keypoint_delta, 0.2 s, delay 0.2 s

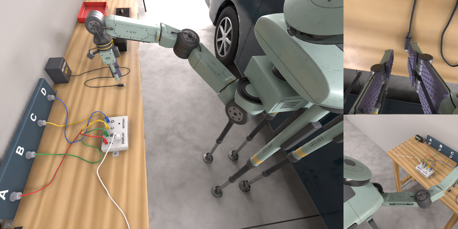R -246 572 634, 11 99 -6, -23 9 97, 23. Base. Camera 1532, 4 81 58, 100 -4 0

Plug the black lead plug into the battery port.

R488516499511502520519495522 B500500500
